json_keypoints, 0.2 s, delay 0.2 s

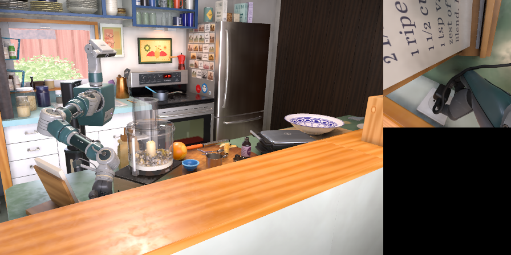R 355 -825 77, 20 -97 -12, -19 8 -98, 21, tips 18 22 124, 14 71 125, 6 45 63, -10 43 56, -22 42 50. Base. Camera 752 -1623 612, -10 96 -27, 99 10 1
{"arm": {"points": [331.2, -708.3, 91.4, 359.0, -826.7, 96.8, 351.1, -823.3, 56.8], "thumb": [17.6, 22.5, 124.3], "index": [14.2, 71.4, 125.5], "middle": [6.3, 45.4, 63.0], "ring": [-10.0, 43.3, 56.1], "little": [-22.4, 42.1, 50.5]}, "base": [0.0, 0.0, 0.000]}

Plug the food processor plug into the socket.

{"arm": {"points": [330.9, -708.3, 91.7, 357.4, -826.1, 89.9, 352.3, -823.9, 64.1], "thumb": [17.7, 52.0, 115.0], "index": [19.3, 39.2, 114.1], "middle": [6.3, 45.5, 63.0], "ring": [-10.0, 43.4, 56.0], "little": [-22.0, 41.7, 50.9]}, "base": [0.0, -0.1, -0.001]}
